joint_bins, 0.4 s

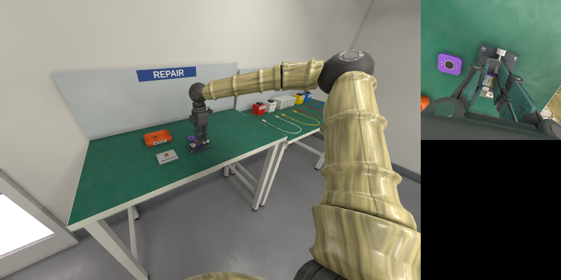R joints 132 40 50 102 118 75 -51, 740 -220 906, 1 -1 -100, -99 -14 -1, 19. Torso joints 438. Camera 133 -34 1306, 77 -31 -55, -37 -93 0

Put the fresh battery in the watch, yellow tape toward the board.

128 128 128 127 129 128 127 67 128
